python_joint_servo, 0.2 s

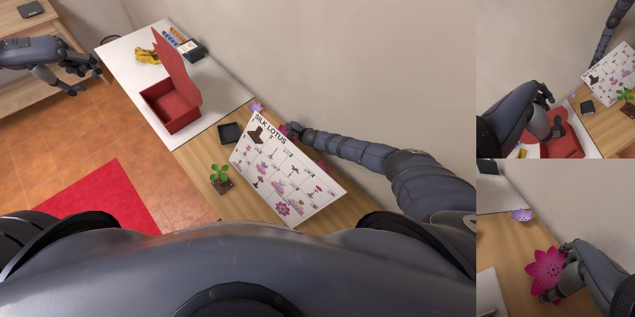R joints 43 37 -87 62 10 -17 103, 586 -234 35, 9 36 -93, 97 -24 0, 65, tips 15 -8 124, 15 100 125, 6 43 71, -10 40 63, -21 39 57. L joints 120 93 -115 107 -44 59 124, 443 346 495, 15 -31 -94, -48 81 -35, 17, tips 17 -25 107, 17 -69 108, 6 -44 75, -10 -40 66, -21 -39 59. Torso joints 917. Base. Head 0 66. Camera 110 0 805, 41 0 -91, 0 -100 0
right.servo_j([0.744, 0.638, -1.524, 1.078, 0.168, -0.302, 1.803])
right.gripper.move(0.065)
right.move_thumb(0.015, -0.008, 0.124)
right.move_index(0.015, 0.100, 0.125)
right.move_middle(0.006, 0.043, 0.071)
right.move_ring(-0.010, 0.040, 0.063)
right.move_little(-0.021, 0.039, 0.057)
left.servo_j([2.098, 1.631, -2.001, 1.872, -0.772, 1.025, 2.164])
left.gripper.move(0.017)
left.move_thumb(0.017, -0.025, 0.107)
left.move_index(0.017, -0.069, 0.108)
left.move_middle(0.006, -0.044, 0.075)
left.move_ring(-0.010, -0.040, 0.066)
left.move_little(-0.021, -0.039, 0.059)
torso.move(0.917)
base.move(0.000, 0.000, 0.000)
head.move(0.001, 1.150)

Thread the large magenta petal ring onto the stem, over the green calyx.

right.servo_j([0.785, 0.678, -1.557, 1.156, 0.227, -0.344, 1.779])
right.gripper.move(0.050)
right.move_thumb(0.015, -0.004, 0.125)
right.move_index(0.015, 0.097, 0.126)
right.move_middle(0.006, 0.043, 0.072)
right.move_little(-0.021, 0.039, 0.058)
left.servo_j([2.097, 1.631, -2.002, 1.873, -0.772, 1.023, 2.162])
left.move_ring(-0.010, -0.040, 0.065)
head.move(0.003, 1.150)
